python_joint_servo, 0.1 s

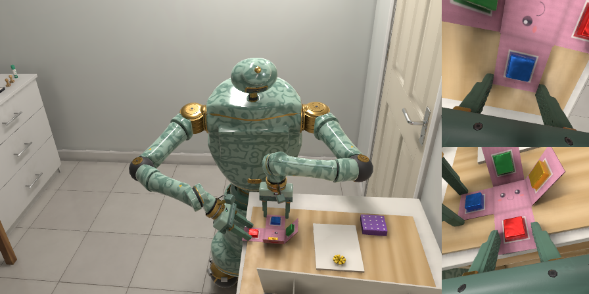R joints 92 36 -78 97 -90 58 -53, 579 -9 25, 5 78 -62, 100 -6 0, 47. L joints 99 28 -76 112 -141 128 33, 486 85 21, 0 1 -100, -8 -100 -1, 64. Torso joints 142. Base. Camera 1632 53 1005, -85 -11 -52, -9 99 -5
right.servo_j([1.605, 0.628, -1.353, 1.688, -1.577, 1.007, -0.928])
right.gripper.move(0.047)
left.servo_j([1.733, 0.480, -1.333, 1.959, -2.456, 2.231, 0.576])
left.gripper.move(0.064)
torso.move(0.142)
base.move(0.000, 0.000, 0.000)

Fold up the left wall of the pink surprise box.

right.servo_j([1.602, 0.621, -1.365, 1.678, -1.587, 1.009, -0.927])
left.servo_j([1.738, 0.475, -1.341, 1.954, -2.457, 2.235, 0.574])
left.gripper.move(0.060)
